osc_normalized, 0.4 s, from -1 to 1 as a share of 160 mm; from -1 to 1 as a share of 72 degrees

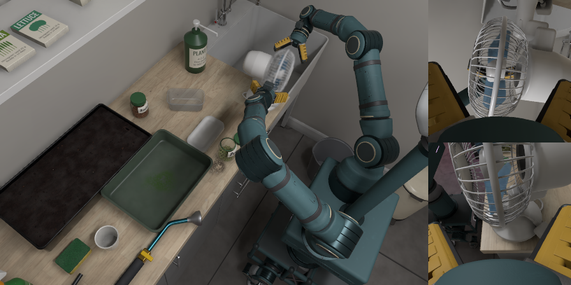R 521 -423 196, -5 88 -47, 100 8 4, 87. L 495 -213 192, 11 -90 -42, 99 13 -1, 87. Camera 248 665 1145, 25 -48 -84, -83 -56 7

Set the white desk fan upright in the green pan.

[-0.009, 0.168, -0.086, 0.000, 0.000, 0.000, -0.99, 0.020, -0.173, -0.080, 0.000, 0.000, 0.000, -1.00]
